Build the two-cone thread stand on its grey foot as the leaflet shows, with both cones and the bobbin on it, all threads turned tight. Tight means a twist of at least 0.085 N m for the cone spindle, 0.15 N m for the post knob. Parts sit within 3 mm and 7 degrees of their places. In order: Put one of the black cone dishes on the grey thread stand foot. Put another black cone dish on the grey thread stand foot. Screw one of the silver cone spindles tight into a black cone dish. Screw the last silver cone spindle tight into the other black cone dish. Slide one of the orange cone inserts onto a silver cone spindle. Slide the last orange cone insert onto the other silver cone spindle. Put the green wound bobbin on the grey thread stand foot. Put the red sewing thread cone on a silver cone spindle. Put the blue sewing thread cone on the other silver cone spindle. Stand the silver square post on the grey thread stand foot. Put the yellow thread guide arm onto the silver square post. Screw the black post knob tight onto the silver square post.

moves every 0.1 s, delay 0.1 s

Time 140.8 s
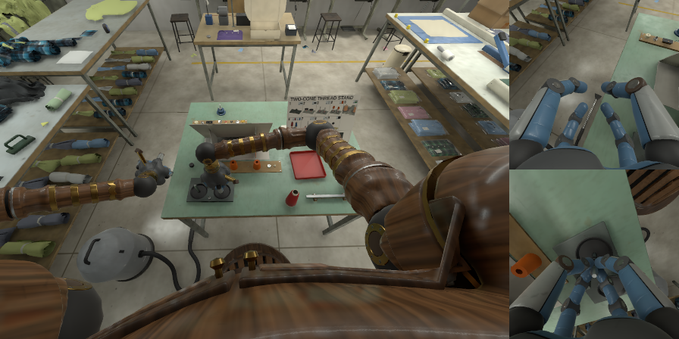C559 R459697346500600500403500476007t500486679i514500679m500513679r487500679e563616355 L379683368466562571545445570045t500532679i532500679m500468679r468500679e336578266 E489558

R501498497500550500500
R501498497500550500500r520498487e499525484
R501498497500551500500
R501498497500552500500e496526481
R501498497500552500500
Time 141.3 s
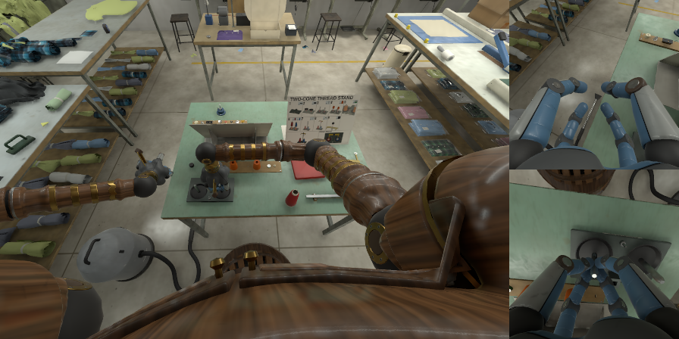C559 R459697346500600500427501568007t500486679i515500679m500513679r487500679e563631346 L379683368466562571545445570045t500532679i532500679m500468679r468500679e336578266 E489558

R500498497500552500500
R500498497501552499500e492524477
R500498498501552499500
R500498498501552500500e491522475
R500498498501553500500
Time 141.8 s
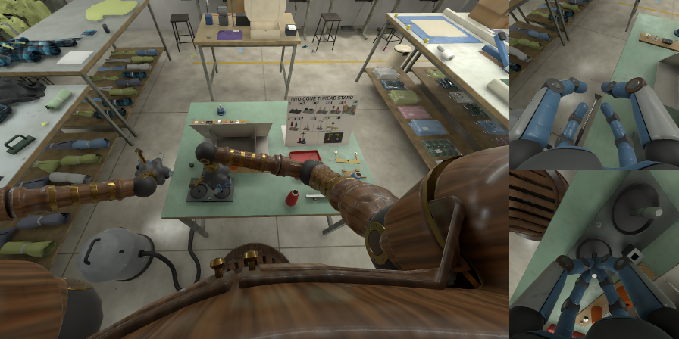C559 R459697346501600499520501598007t500486679i515500679m500513679r487500679e560645333 L379683368466562571545445570045t500532679i532500679m500468679r468500679e336578266 E489558

R500498498500553500500e489520475
R500498498501552500500
R500498498501552500500e488516476
R501498499501552500500t500513492i480500488m500480488r518498489
R501498499501538500500t500506497i491500495m500491495r508499496
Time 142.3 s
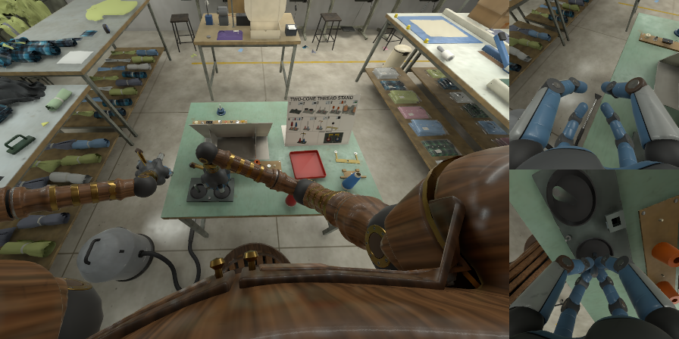C558 R459697346500600499597500523007t500486679i515500679m500513679r487500679e554659315 L379683368466562571545445570045t500532679i532500679m500468679r468500679e336578267 E489558

R501498499501517500500t500500499i500501500m500501500r500501500
Rt500499500i501500500r499500500
R501499499501497500500t500499500i501500500m500502500r498500500
R500499499500480500500t500498499i502500499m500502499r498500499e504492514
R500499499500460500500t500497499i503500499m500504499r496500499
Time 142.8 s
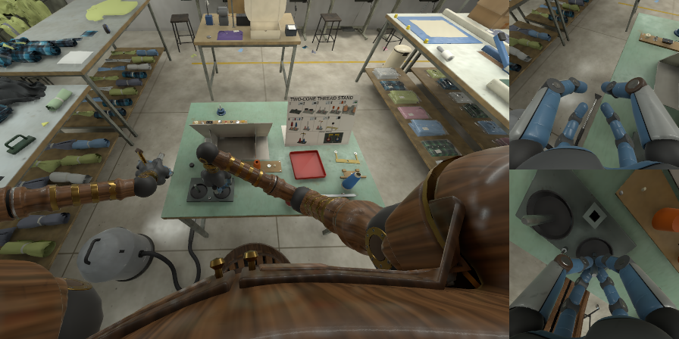C558 R459697345500600499600500504012t500484679i517500680m500516680r485500679e553659315 L379683368466562571545445570045t500532679i532500679m500468679r468500679e336578267 E489558

R501499500500450500500t500494500i506500499m500508499r493500500e510483527
R501499499500447500500t500496500i504500500m500506500
R501499500499447500500m500504500e510479530
R501499499499448500500
R502499500499448501500m500499500e509475529
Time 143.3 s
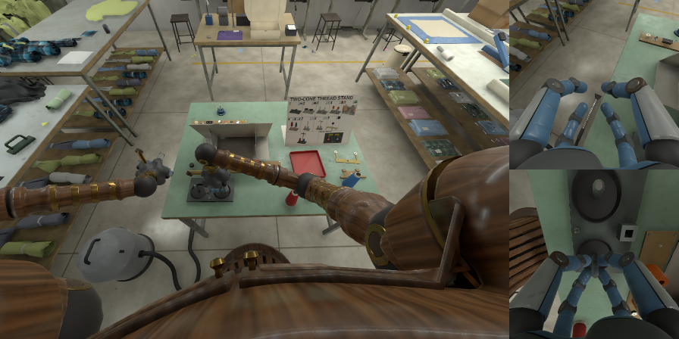C558 R459697346501600500552499585024t500479679i522500679m500522679r478500679e559649329 L379683368466562571545445570045t500532679i532500679m500468679r468500679e336578267 E489558

R501499499499447501500
R501498500499447500500e505473527
R501498499499448500500
R501499500499448500500e503472524
R501499499499448500500
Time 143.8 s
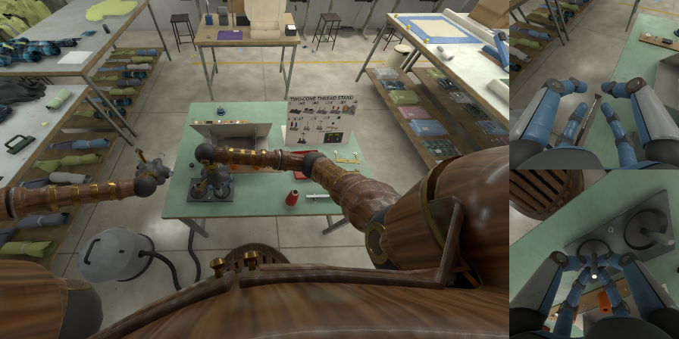C558 R459697345501600500454500589023t500479678i522500679m500521679r478500679e562634344 L379683368466562571545445570045t500532679i532500679m500468679r468500679e336578267 E489558

R501498499499448501500e500472522
R501499499499449501500
R501499500499450500500
R501498500500451500500e496473516
R501498500500451500500
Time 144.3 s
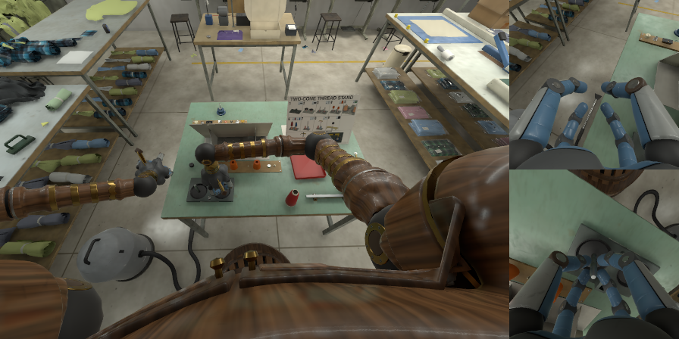C559 R459697345501600500400501509023t500479678i522500679m500521679r478500679e562619354 L379683368466562571545445570045t500532679i532500679m500468679r468500679e336578267 E489558

R501499499499450500500
R501499499499450500500e496475513
R501499499500451501500
R502499499500452501500
R502499499500453500500e494478509
